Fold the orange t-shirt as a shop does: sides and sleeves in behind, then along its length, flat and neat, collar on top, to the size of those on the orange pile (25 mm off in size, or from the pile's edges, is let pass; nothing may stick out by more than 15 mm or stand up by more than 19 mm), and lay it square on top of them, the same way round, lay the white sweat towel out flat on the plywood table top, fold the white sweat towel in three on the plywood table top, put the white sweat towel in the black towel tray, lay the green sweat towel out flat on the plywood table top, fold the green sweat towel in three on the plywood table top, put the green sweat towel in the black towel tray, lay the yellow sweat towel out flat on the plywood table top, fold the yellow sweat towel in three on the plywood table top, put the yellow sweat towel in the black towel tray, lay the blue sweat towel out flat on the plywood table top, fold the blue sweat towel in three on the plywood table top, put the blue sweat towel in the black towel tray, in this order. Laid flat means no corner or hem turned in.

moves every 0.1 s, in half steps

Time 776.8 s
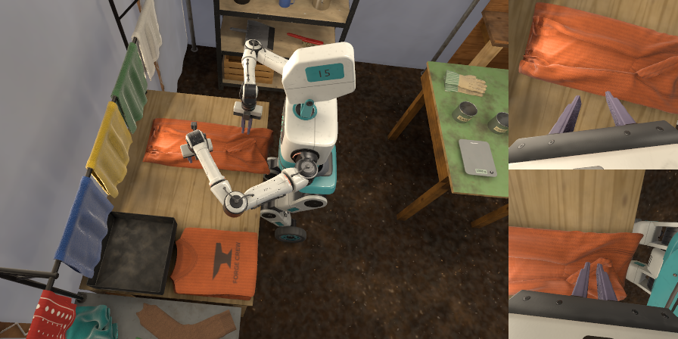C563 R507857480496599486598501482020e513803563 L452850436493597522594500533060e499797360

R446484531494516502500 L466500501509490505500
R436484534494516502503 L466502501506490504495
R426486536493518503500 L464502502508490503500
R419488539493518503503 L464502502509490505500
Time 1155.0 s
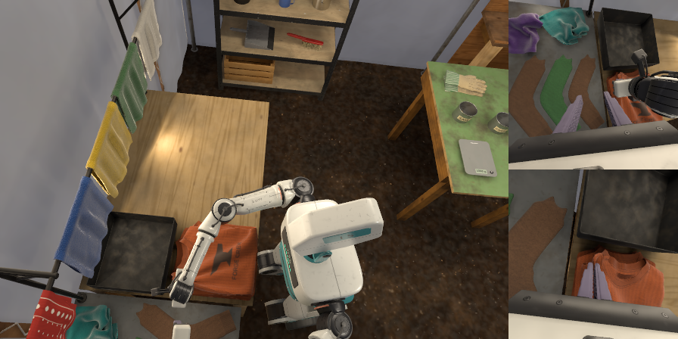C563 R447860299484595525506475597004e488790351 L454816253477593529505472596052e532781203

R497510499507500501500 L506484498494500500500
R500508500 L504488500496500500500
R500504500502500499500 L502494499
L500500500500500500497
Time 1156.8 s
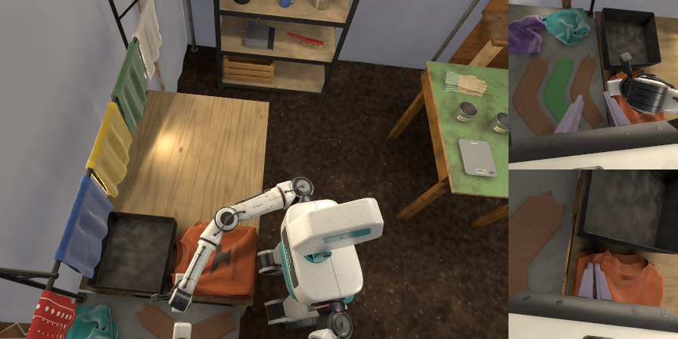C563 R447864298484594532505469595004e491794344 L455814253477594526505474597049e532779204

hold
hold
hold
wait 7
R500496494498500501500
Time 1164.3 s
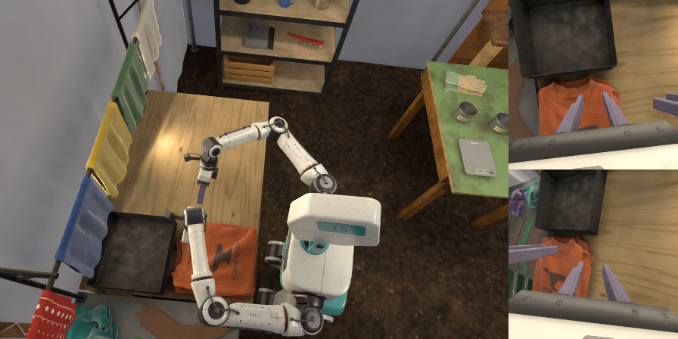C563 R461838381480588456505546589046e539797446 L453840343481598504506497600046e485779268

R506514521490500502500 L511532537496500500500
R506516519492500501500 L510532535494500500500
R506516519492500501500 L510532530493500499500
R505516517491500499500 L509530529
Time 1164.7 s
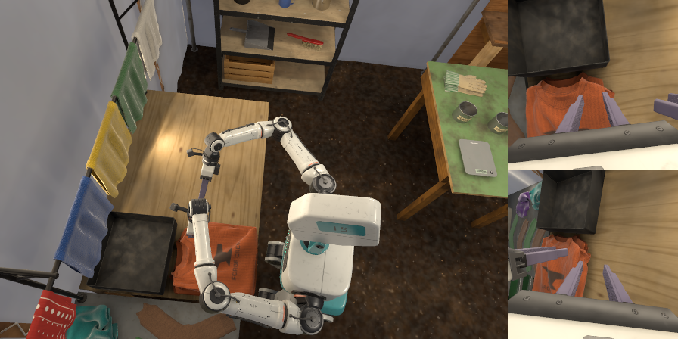C563 R463841386479584450505552585049e544801449 L455847350482598499506502600046e486782278

R506516515493500499500 L509526527497500499500
R505514513494500500500 L507526523496500500500
R505512513494500500500 L506524521
R504510509496500500500 L506520519498502501500
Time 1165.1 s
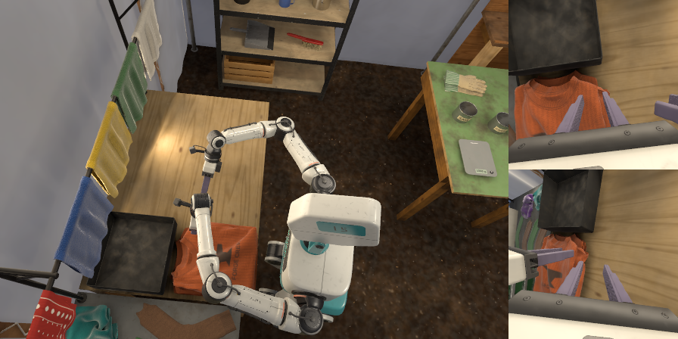C563 R464844389480581445505557582049e547803451 L457853356482598497506505600046e487785285

R500506506 L503510512
L501504504
hold
hold
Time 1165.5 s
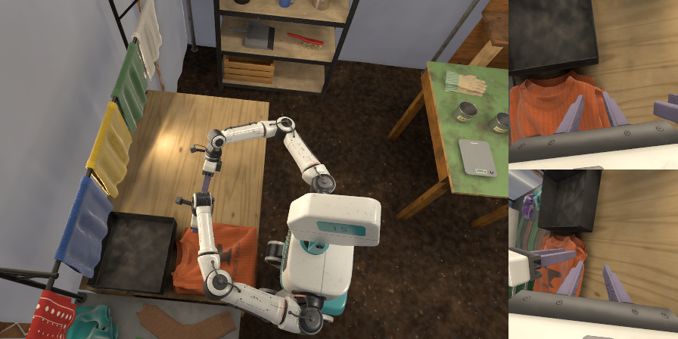C563 R464845390480581445505557582049e548804451 L457854357482598496507505600046e487786287

hold
R500500500498500501500
L500502500
L502510499
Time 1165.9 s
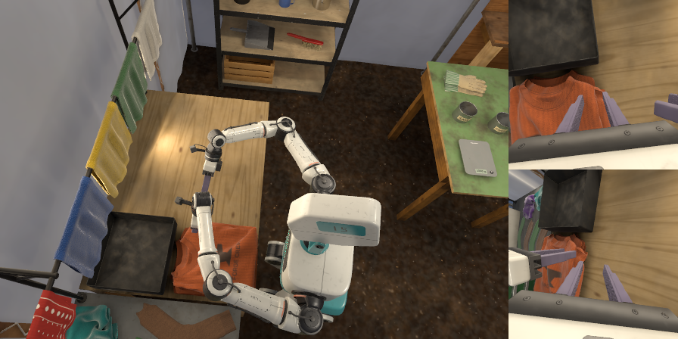C563 R464845390479580444505558581049e548804451 L457854357482598496507505600046e487786287

L501516497499498498500
L501520497
L504522499
L504524499
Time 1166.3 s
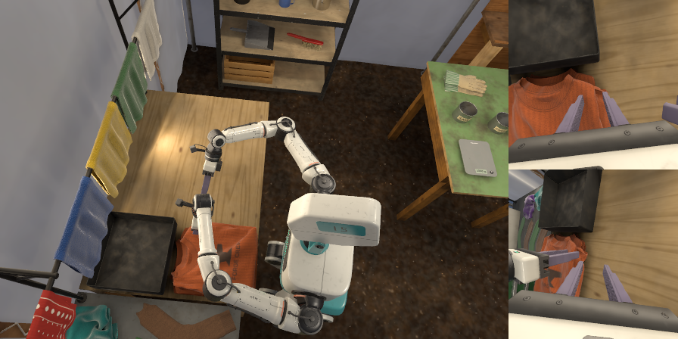C563 R464845390479580444505558581049e548804451 L458859357483598496506505600046e487788286

L503522497
L503518497
L502512499
hold
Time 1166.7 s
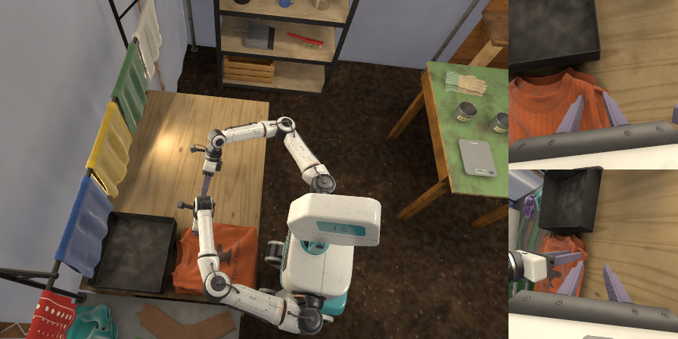C563 R464845390479580444505558582049e548804451 L458862356483598496506505600046e486790286

hold
hold
L499500498498500501493
L500500494498500501487
L500500494500500500500
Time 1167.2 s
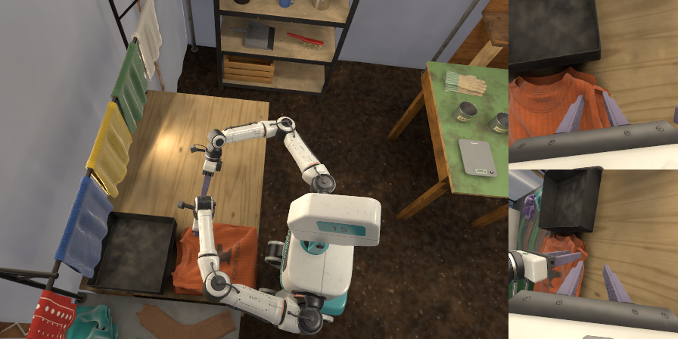C563 R464845390479580444505558581049e548804451 L458862355482598495506506600046e486790286

L500500494500500500482
L500500494
L498500494500500500493
L498500494
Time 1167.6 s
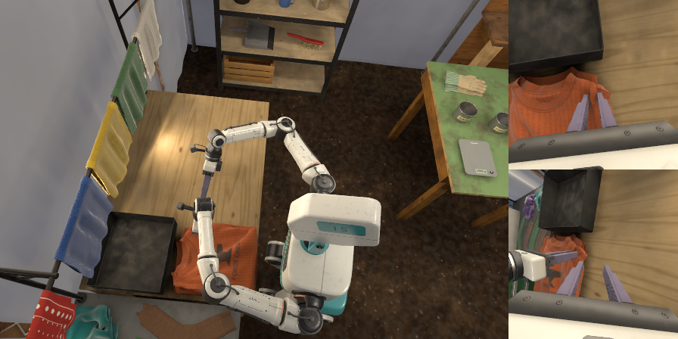C563 R464845390479580444505558582049e548804451 L458862354482598495506506600021e486789285

L500500494500500500495
L500500494
L500500494500500500494
L500500494
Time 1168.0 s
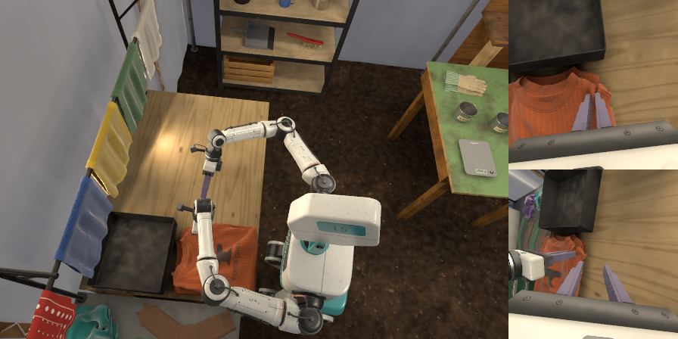C563 R464845390479580444505558581049e548804451 L458862353482598495506506600010e486789283

L500502494500500500497
L500502494
L500502496
L500502496
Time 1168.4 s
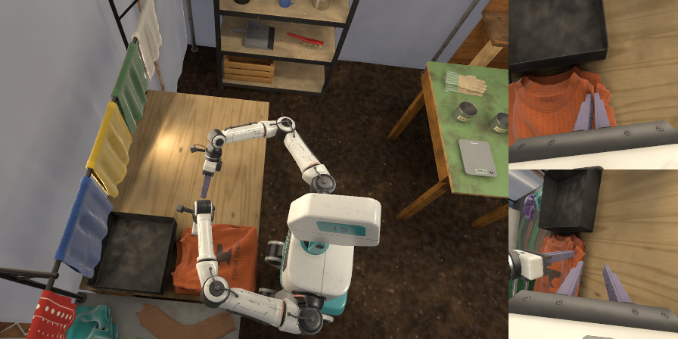C563 R464845390479580444505558582049e548804451 L458862352482598495506506600006e485789282

L500502494
hold
hold
hold
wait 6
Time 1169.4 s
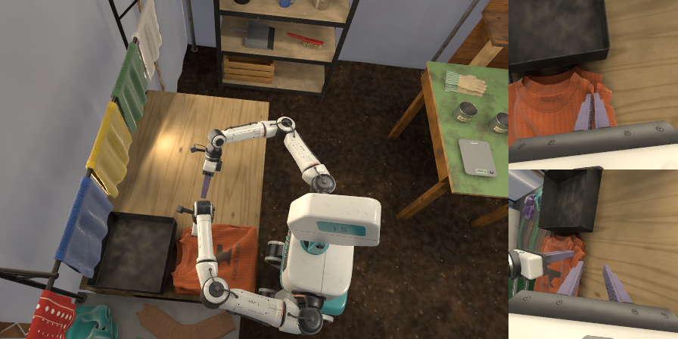C563 R464845390479580444505558582049e548804451 L458862351482598495506506600006e485789281

L501494497502500499500
L503488497506500498500
L502482495508500499500
L502480495508500499500
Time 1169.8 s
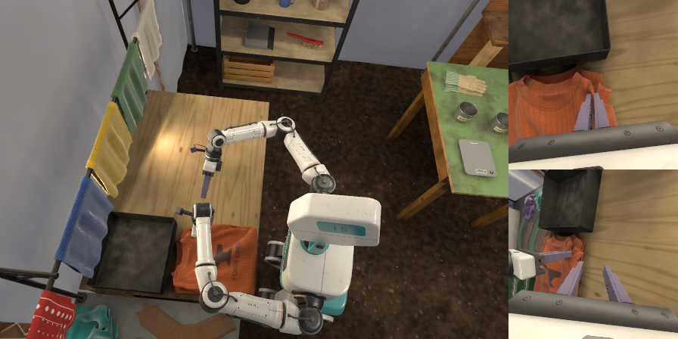C563 R464845390479580444505558581049e548804451 L458859350483599500506501600006e485788278

L502478495508500499500
L501478493509500501500
L503478490509500501500
L504476490508500499500
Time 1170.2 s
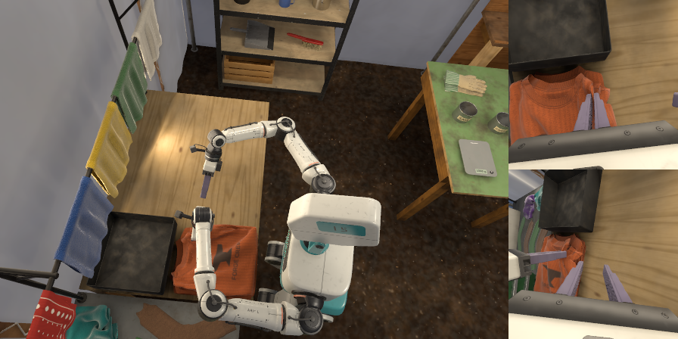C563 R464845390479580444505558581049e548804451 L459855349483598506506495600006e484786271

L504476490508500499500
L506476487508500499500
L507476484508500499495
L507474484508500499500e503486464
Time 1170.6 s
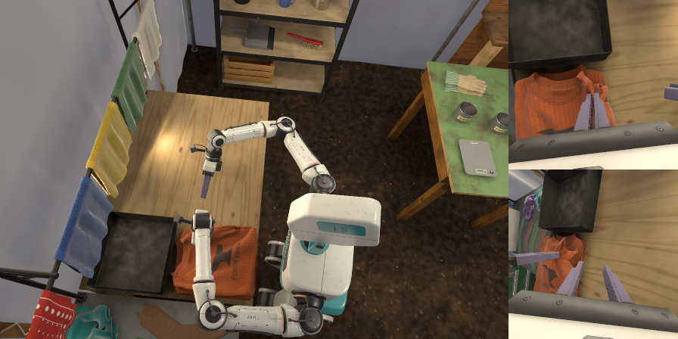C563 R464845390479580444505558581049e548804451 L460849346484598513506488599006e484785264

L507474484508500499500
L508474482508500499500
L509476479508500499500
L507476480508500499500
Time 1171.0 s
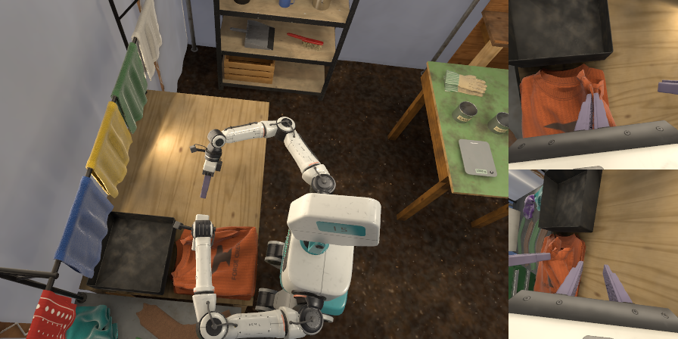C563 R464845390479580444505558581049e548804451 L462844342484597519506482598004e485783256

L508476482508500499500
L508478482508500499500
L508478482508500499500
L508478482508500499500
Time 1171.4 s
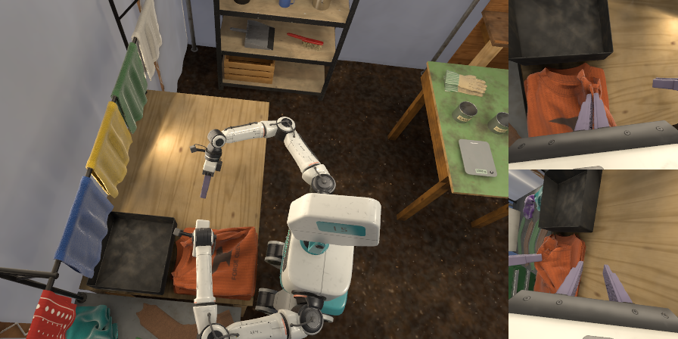C563 R464845390479580444505558581049e548804451 L464839338484596525506476597004e486782248

L508480484508500499500
L508482484508500499500
L508484484506500500500
L508484484506500498500
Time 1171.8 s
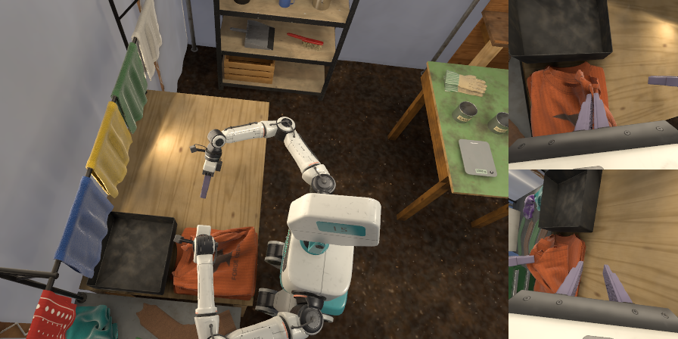C563 R464845390479580444505558581049e548804451 L465835334484594530505471595004e488782241

L507484484506500498500
L505486485506500500500
L506488487
L507490491504500500500
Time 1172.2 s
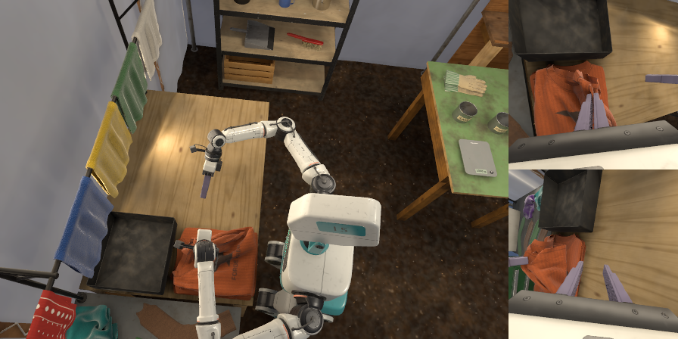C563 R464845390479580444505558581049e548804451 L467832331485593533505467594004e490782236

L504494494
hold
hold
hold
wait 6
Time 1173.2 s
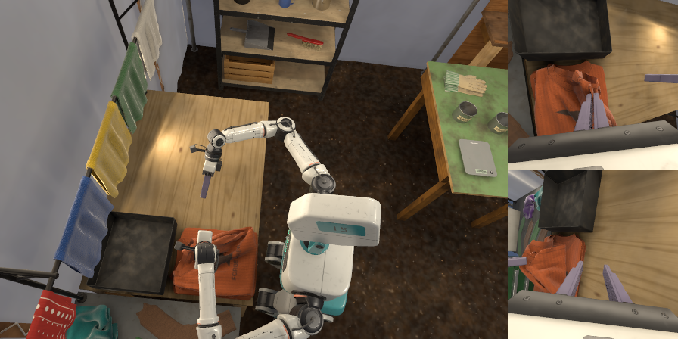C563 R464845390479580444505558582049e548804451 L467832331485593534505466594004e490783235

L496502506
L491504510
L490506513
L490506513
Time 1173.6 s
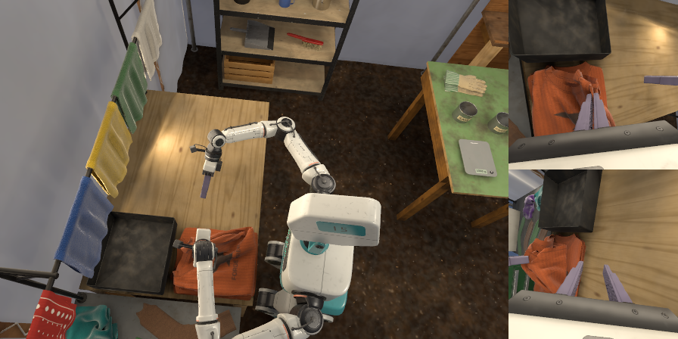C563 R464845390479580444505558582049e548804451 L465833333485593534505466594004e489783236

L488508513502502499500
L487510516
L487510516
L487510516
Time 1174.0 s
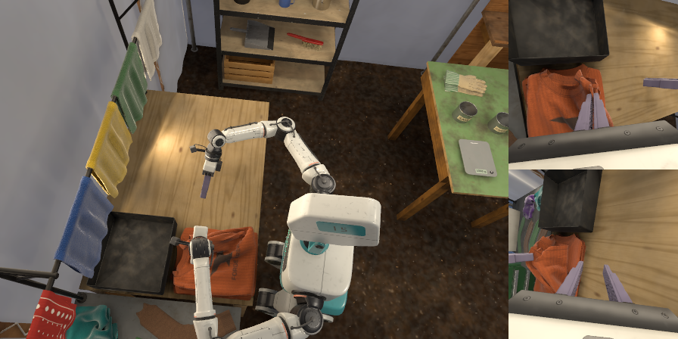C563 R464845390479580444505558582049e548804451 L463835336486593535506466594004e488784239

L486510519
L486512519
L486514519
L486516519501500502500
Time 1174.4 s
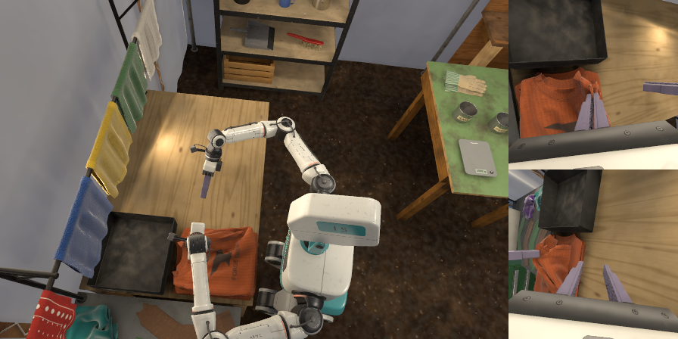C563 R464845390479580444505558582049e548804451 L460838340486593535506466594004e486785244

L484514519
L485514521
L485516521
L487518520
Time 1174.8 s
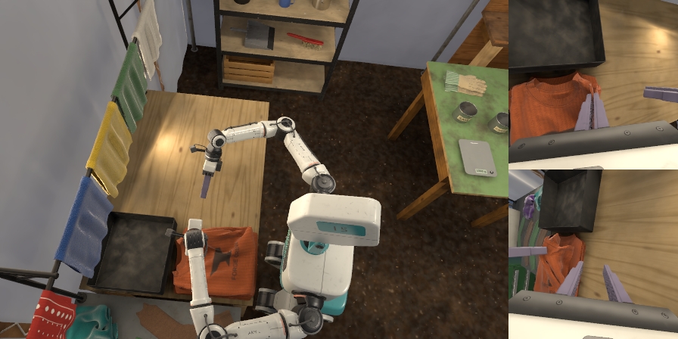C563 R464845390479580444505558582049e548804451 L456841345485593535506466594004e485787248

L486520519
L488520518
L489520515
L491518515
